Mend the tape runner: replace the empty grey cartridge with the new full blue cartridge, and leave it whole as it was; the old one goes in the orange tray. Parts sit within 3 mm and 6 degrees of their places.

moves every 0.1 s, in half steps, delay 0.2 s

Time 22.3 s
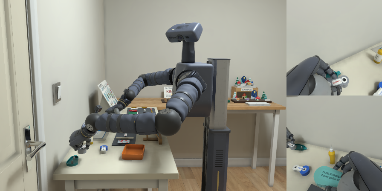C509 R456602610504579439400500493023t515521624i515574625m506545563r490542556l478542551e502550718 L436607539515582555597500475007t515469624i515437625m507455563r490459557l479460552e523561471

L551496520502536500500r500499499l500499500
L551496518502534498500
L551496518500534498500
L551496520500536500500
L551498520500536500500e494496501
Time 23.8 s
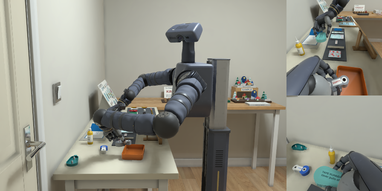C509 R456602610504579439400500493023t515521624i515574625m506545563r490542556l478542551e502551718 L480606553555581518530500405007t515469624i515437625m507455563r490457556l478458551e521564473

L542502516500528498500
L530502512500520500500
L517500507500510500500
hold
hold
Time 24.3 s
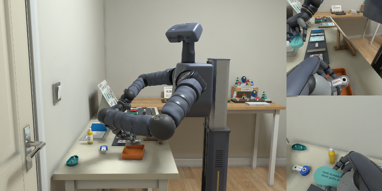C509 R456602610504579439400500493023t515521624i515574625m506545563r490542556l478542551e502551718 L490606556558581505509500400007t515469624i515437625m507455563r490457556l478458551e518567475

hold
L500510502499500506500
L500522502498500512500
L500536502499500514500
L500544502500500512500
L500544502498500508500e504506501
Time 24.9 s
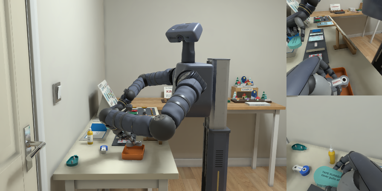C509 R456602610504579439400500493023t515521624i515574625m506545563r490542556l478542551e502551718 L490611557553585504508500400007t515469624i515437625m507455563r490457556l478458551e519568475

L500538502t501487496i502513496
L500520500t501496499i501505499
Lt500501500i500499500
L500498500t500502500i500498500
Lt500503500i500497500
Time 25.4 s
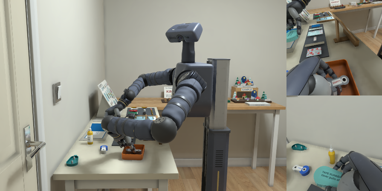C509 R456602610504579439400500493023t515521624i515574625m506545563r490542556l478542551e502551718 L489619557550586504508500400008t516469624i515437625m507455563r490457556l478458551e520569476

L500498500t500504500i500496500
Lt500505500i500496500m500501505r500500503l501502502
Lt500503500m500502507r500501504l501503503
Lm500501509r500502507l501502506
L500488500r500501504l500501505
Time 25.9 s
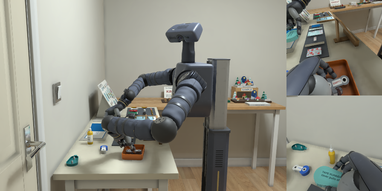C509 R456602610504579439400500493023t515521624i515574625m506545563r490542556l478542551e502551718 L489619557550587504508500400016t515475624i515432626m507456565r490458557l478459552e520569475

L500470500m500499504r500500504
L496458501500504500500t500502500i500499500r500500502l500500502
L489456504502510502500m499500502r500500502l500500502
L482462509502518502500r500500502
L476478509501528504500r500500502
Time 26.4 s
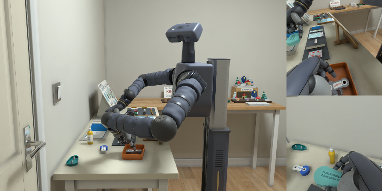C509 R456602610504579439400500493023t515521624i515574625m506545563r490542556l478542551e502551718 L488611557549587503505500400018t515477624i515430626m507456573r490459564l478461558e518567476

L471488513503536507500r500501501
L471492513503538507500r500501501
L471494513501536506500
L469494512500536508500
L469494512502536509500
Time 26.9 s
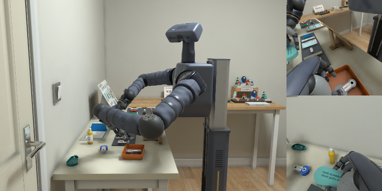C509 R456602610504579439400500493023t515521624i515574625m506545563r490542556l478542551e502551718 L482607560544589491477502403019t515477624i516430626m506457574r490460566l478461559e505569486

L469494512503536507500e455492544
L471496513501536506500e457490544
L469496512501538506500e458490547
L471498511503538507500e461484543
L469500510505536505500e462468537
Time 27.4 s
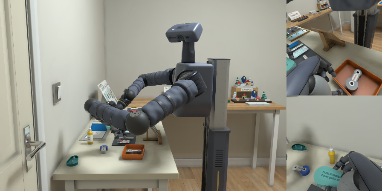C509 R456602610504579439400500493023t515521624i515574625m506545563r490542556l478542551e502551718 L472606563532592478442501418019t515477624i516430626m506457574r490460566l478461559e493567499

L469500510507536505500e462458535
L469500510507536505500e464456536
L471502511505536503500e468456537
L469504510505536503500e469456541
L469504510507536504500e471458543
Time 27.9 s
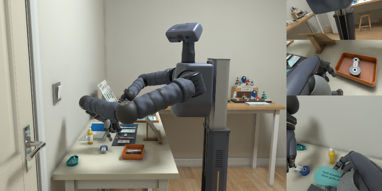C509 R456602610504579439400500493023t515521624i515574625m506545563r490542556l478542551e502551718 L464606565520595475420501440019t515477624i516430626m506457574r490460566l478461559e483557509

L469504510507536505500e475460542
L469504510507536505500e479468543
L471502511505536503500e483474544
L474504509505532503500e486480540
L478502506505526503500e490480529
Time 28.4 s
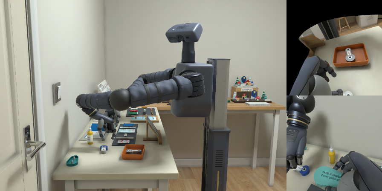C509 R456602610504579439400500493023t515521624i515574625m506545563r490542556l478542551e502551718 L455607568509597476404501471019t515477624i516430626m506457574r490460566l478461559e477547521

L487502504504518503500
hold
L500500500
hold
Rt504540484i506458482r500501500
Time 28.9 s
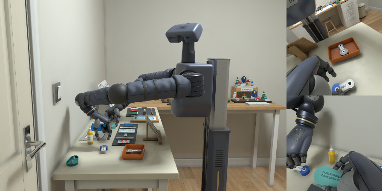C509 R456602610504579439400500493023t515521624i515574625m506545563r490542556l478542551e502551718 L451608570503597478401500488019t515477624i516430626m506457574r490460566l478461559e475545526

L500510498
L501526494
L504540491
L504544491
L501540494t500495500i500505500
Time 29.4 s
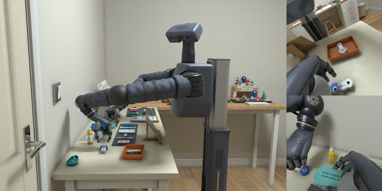C509 R456602610504579439400500493023t514521624i516574625m506545563r490543556l478542551e502551718 L451613569503597478401500488019t515477624i516430626m506457574r490460566l478461559e476548525

L500532498
L500522498498502502500t500495500i500505500
Lt500495500i500506500
L500502500500500500500t500496500i500506500
Lt500496500i500506500
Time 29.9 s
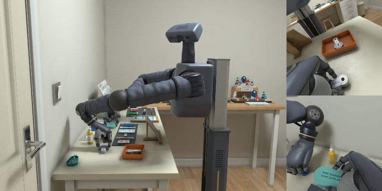C509 R456602610504579439400500493023t514521624i516574625m506545563r490543556l478542551e502551718 L451620567502597477401500488011t515472624i516435626m506457574r490460566l478461559e476552526

Lt500497499i500505499
Lt500490497i501510496m500500498r500500498l501500499
Rt506540484 L500500500t501483495i502516494m501500497r500500497l501499497
L500488500t502482494i503516494
L500468500t502481494i503516494m500500497r500500497
L504454499500498500500m500500497r500500497l500500498e498474487
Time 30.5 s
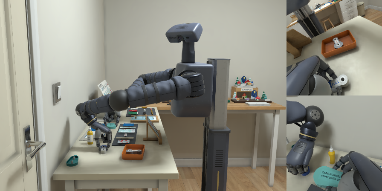C509 R456602610504579439400500493023t514521624i516574625m506545563r490543556l478542551e502551718 L451620568503597477401500488008t515470624i515439625m506457572r490460564l479460557e476552526

L509452496500494500500i502517494m500500497l500500498e502472478
L509462494500484500500t502483495m500500497r500500497l500500498e505480473
L507478495500472500500m500500497r500500497l500499498e508492471
L507490495500464500500e508498469
L507494495500462500500m500500497r500499498l500499498e511500465
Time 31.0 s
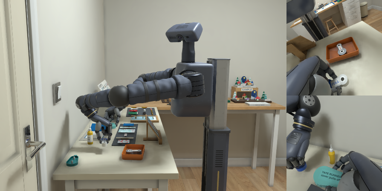C509 R456602610504579439400500493023t515521624i516574625m506545563r490543556l478542551e502550718 L453609567504597478402500480007t515470624i515438625m507456568r490460560l479460554e477546520

L507494495500464500500
Rt507540484 L507494495500464500500
L509496494502462500500m500499498r499499499l500499499
L509496494502462498500
L509496494500464498500e518496463
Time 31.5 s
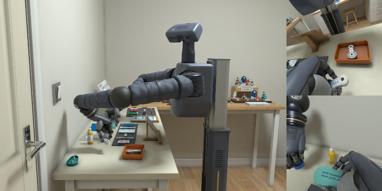C509 R456602610504579439400500493023t516521624i516574625m506545563r490543556l478542551e502551718 L455608566511597480415499447007t515470624i515438625m507456564r491459558l478459552e480547510

L509496494500464500500r500499499e523492458
L509496494500462500500e525496456
Rt502540484 L510496492500462500500
L510498492500464500500
L508498491500464500500
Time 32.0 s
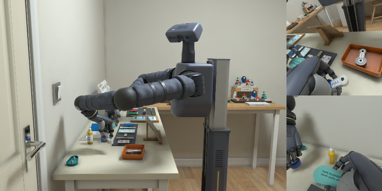C509 R456602610504579439400500493023t518521624i516574625m506545563r490543556l478542551e502551718 L458607564518597486439500421008t515470624i515438625m507455563r490458556l478458551e486546499

L506498491500464500500
L502496490502462500500
L500498490502462500500e527492467
L498498487500464500500
L496498487500464500500
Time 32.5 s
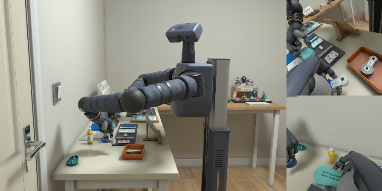C509 R456602610504579439400500493023t517521624i516574625m506545563r490543556l478542551e502550718 L459606562522597493471500404008t515470624i515438625m507455563r490458556l478458551e494545488

L494500487500462500500
L493500486500462500500
L491500486500464500500
L489500484500464502500
L487500483500464502500
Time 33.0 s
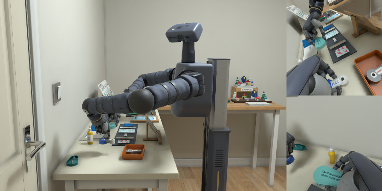C509 R456602610504579439400500493023t517521624i516574625m506545563r490543556l478542551e502550718 L457606559523597501506500400008t515470624i515438625m507455563r490458556l478458551e502544481

L485500483500464500500e522488482
L481500482500462500500
L479500482500462500500
L479502482500464500500
L478502479500464500500
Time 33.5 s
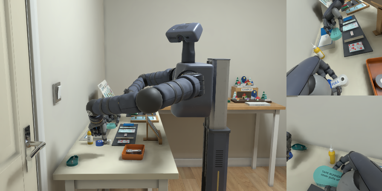C509 R456602610504579439400500493023t517521624i516574625m506545563r490543556l478542551e502551718 L453606554521597509540500408008t515470624i515438625m507455563r490458556l478458551e508542475

L474502478500464502500
L472502478500462502500
L469504480500462500500
L468504477500464500500e502488498
L466504477500464500500e500482498
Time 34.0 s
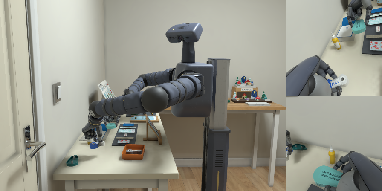C509 R456602610504579439400500493023t517521624i516574625m506545563r490543556l478542551e502551718 L446607549516597516569500428008t515470624i515438625m507455563r490458556l478458551e512541473

L466502477500462500500e500486500
L466502477500462500500
L466502475500462500500
L466504475498464500500
L466504477498464502500
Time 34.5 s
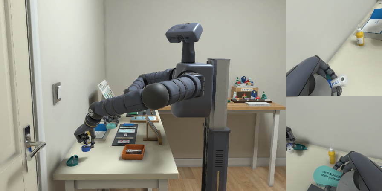C509 R456602610504579439400500493023t517521624i516574625m506545563r490543556l478542551e502551718 L436608543510597521590500456008t515470624i515438625m507455563r490458556l478458551e512538473

L465504479500462502500
L467504479500462500500
L468502477500462500500
L470504478500466500500
L473502482500472500500
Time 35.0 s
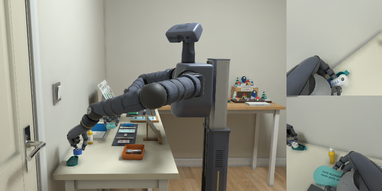C509 R456602610504579439400500493023t517521624i516574625m506545563r490543556l478542551e502551718 L425609536501597522600500494008t515470624i515438625m507455563r490458556l478458551e509539475

L482500490500480500500
hold
hold
hold
Rt502540485
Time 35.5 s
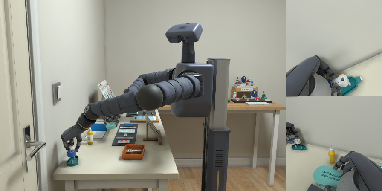C509 R456602610504579439400500493023t517521624i516574625m506545563r490543556l478542551e502551718 L421609533498597523600500509008t515470624i515438625m507455563r490458556l478458551e507540476

L500502500
L499508504
L499514506500502500500
L498516508500504502500
L498516508
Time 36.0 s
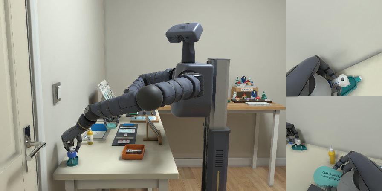C509 R456602610504579439400500493023t515521624i516574625m506545563r490543556l478542551e502551718 L421611534498597523600500508008t515470624i515438625m507455563r490458556l478458551e507541476

L499518506500502500500
L500522502e493500505
Rt506540485 L500522500e495500503
L500518500e497510504
L500516500e497510504
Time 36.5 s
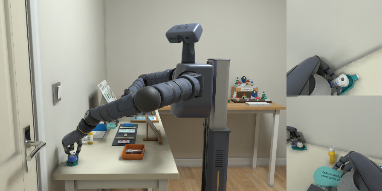C509 R456602610504579439400500493023t514521624i516574625m506545563r490543556l478542551e502551718 L421617535498597522600500506008t515470624i515438625m507455563r490458556l478458551e505542478

L500516498
hold
L500502500
hold
hold
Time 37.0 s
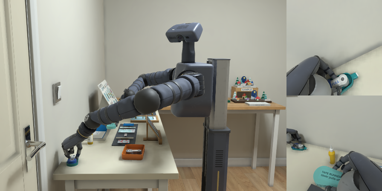C509 R456602610504579439400500493023t515521624i516574625m506545563r490543556l478542551e502551718 L421619535498597522600500506008t515470624i515438625m507455563r490458556l478458551e505544478

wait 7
Lt501483494r500499499
hold
hold
hold
L500498500t501485496i503514496
R499500496 Lt500494499i501506499
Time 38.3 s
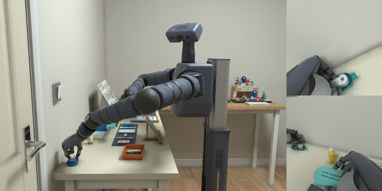C509 R456602610504579439400500493023t515521624i516574625m506545563r490543556l478542551e502551718 L421619535498597522600500506008t515469624i515438625m507455563r490457556l478458551e505544478

R498502479 L500496500t500501500i500499500
R497504455 L500494500t500502500i499499500
R494508425502502498500t506540484 L500484500t500503500i499497500
R492510407 L500470498t500499500i500501500
R485510399502500500500e436520404 L506464489504500501500t500502500i500498500
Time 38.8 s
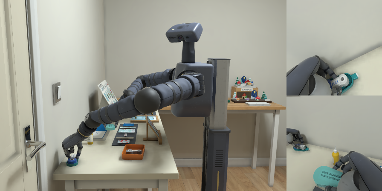C509 R455603598504579439400501493024t516521624i516574625m506545563r490543556l478542551e495554710 L421617535498597522600500506012t515472624i515435626m507455563r490457556l478458551e505543478

R477510400502500500500 L517462477510500500500t500504500i500494499m500502503r500501502l500500502
R467508402 L534468454518500502500t500505500m500501507r500502506l501502505
R458508404502500502500 L548474434526500501500m500500506r500501505l500502503
R449510408504502503500 L556478421533500500500m500500506r500501503l501502505
R442508413 L557476420532500502500m499500505r500502504l500500503
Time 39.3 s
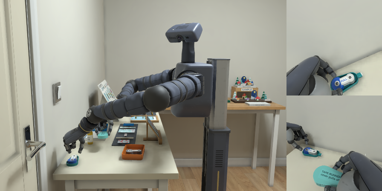C509 R447606574504580441400500493024t517521624i516574625m506545563r490543556l478542551e480559684 L427609526498594535600500507018t515476624i515430625m507457568r490459560l478460555e518540469

R437506418502500500500 L556478423530500502500m500501504
R432506419 L551480431528502502500m500500502l500500502
R430506421 L539484447524502501500m500499502r500500502
R433506426502502500500 L527488465516502501500
R447504440 L514494482508500502500r500499501
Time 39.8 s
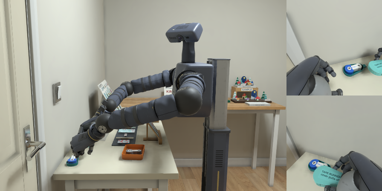C509 R429608550504581442400501493024t517521624i516574625m506545563r490543556l478542551e474558657 L441603507496581558600500506019t515477624i515429625m507457573r490461564l478460559e541540462

R459502459 Lr500499501l501501501
R477500481
hold
R498500502
R500500502500500502500t503540484
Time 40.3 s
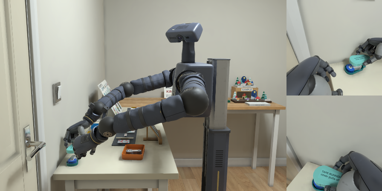C509 R420609540504582443400501494024t517521624i516574625m506545563r490543556l478542551e475557643 L442602505496579561600500506019t515477624i515429625m506456574r490460566l479461560e543540461

hold
hold
hold
hold
hold
L502498502
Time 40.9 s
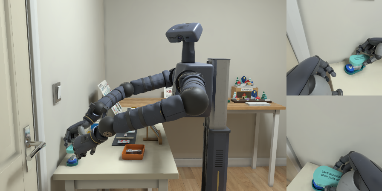C509 R420609541503582443400500494024t517521624i516574625m506545563r490543556l478542551e475557643 L442602505496579561600500506019t515477624i515429625m506456574r490460566l479461560e543540461

hold
L500498500
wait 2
R502510492
R504518482500502500500
R504520478500504502500
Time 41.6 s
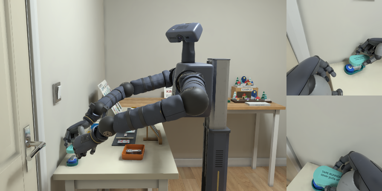C509 R420610540503582443400500494024t517521624i516574625m506545563r490543556l478542551e475557643 L442601505496579561600500506019t515477624i515429625m506456574r490460566l479461560e543540461

R504518480
R504518491
R502520498
R500520502e507522495
R500518500e509526496
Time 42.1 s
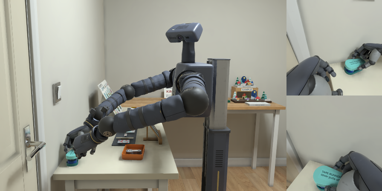C509 R421615536502582443400499496024t517521624i516574625m506545563r490543556l478542551e477561638 L442601505496579561600500506019t515477624i515429625m506456574r490460566l479461560e543540461

R500516500e507518497
R500512500
hold
hold
hold
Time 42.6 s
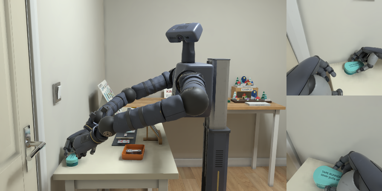C509 R421619536502582443400499496024t517521624i516574625m506545563r490543556l478542551e479565637 L442602505496579561600500506019t515477624i515429625m506456574r490460566l479461560e543540461

R500508500
R500516500
R500522502
R500528502
R500534500
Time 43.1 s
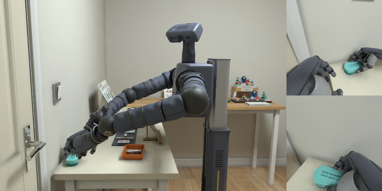C509 R421619536501581442400498496023t518521624i517574625m506545563r490543556l478542551e479566637 L443601505496579561600501506019t515477624i515429625m506456574r490460566l479461560e543540461

R500536500t502541484i504459483
R500536500
R500536498
hold
hold
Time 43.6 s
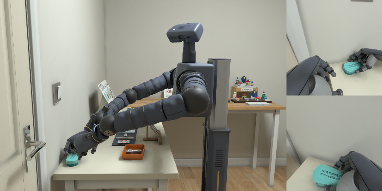C509 R421620536501581441400498495023t520521624i517574625m506545563r490543556l478542551e479566637 L443601505496579561600501506019t515477624i515429625m506456574r490460566l479461560e543540461

R500518500
R500504498
R498490498
R500480500
R500480500
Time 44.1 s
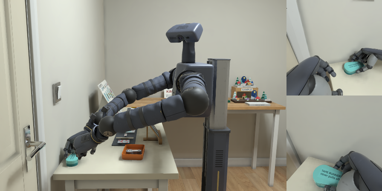C509 R421620536502582443400499495023t518521624i515574625m506545563r490543556l478542551e479565637 L442602505496579561600500506019t515477624i515429625m506456574r490460566l479461560e543541461

hold
hold
hold
hold
hold
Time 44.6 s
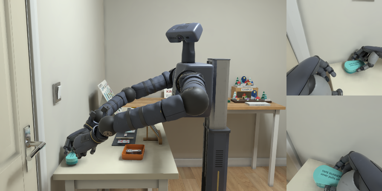C509 R421617536502582443400499496023t518521624i515574625m506545563r490543556l478542551e478564637 L442601505496579561600500506019t515477624i515429625m506456574r490460566l479461560e543540461

R502498502
hold
hold
hold
R500508500
R500514500t502531490i505468490
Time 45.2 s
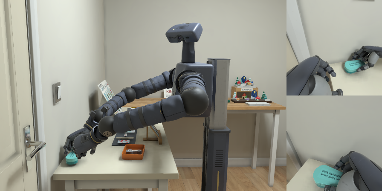C509 R421617536502582443400499496023t518521624i515574625m506545563r490543556l478542551e478564638 L442601505496579561600500506019t515477624i515429625m506456574r490460566l479461560e543540461

Rt500511498i501489498
Rt500499500i499501500
Rt500498500i498502500
Rt500497500i499503500
Rt500497500i500503500
